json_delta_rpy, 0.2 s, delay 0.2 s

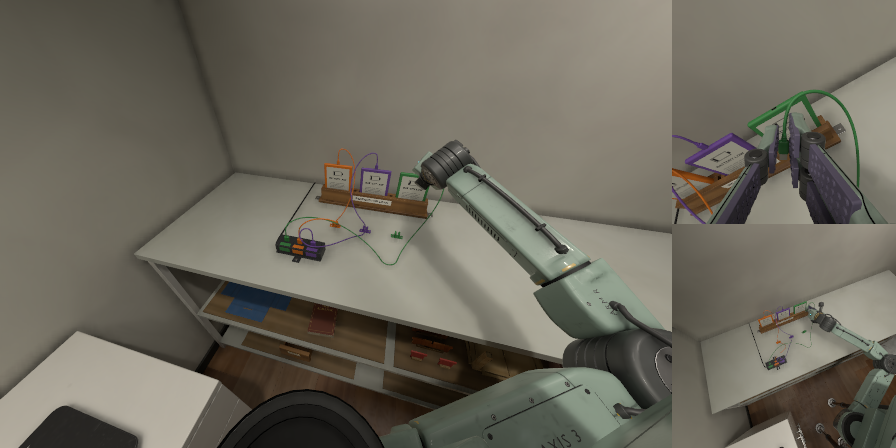R 712 -486 211, 70 -48 -53, -71 -55 -44, 10. Base. Head -20 41. Camera 235 -29 543, 71 -26 -66, -34 -94 0

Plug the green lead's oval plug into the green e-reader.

{"arm": {"position": {"x": 27.2, "y": -12.1, "z": -1.8}, "rotation": {"roll": -13.9, "pitch": 5.5, "yaw": 5.8}, "grip": 0.00}}
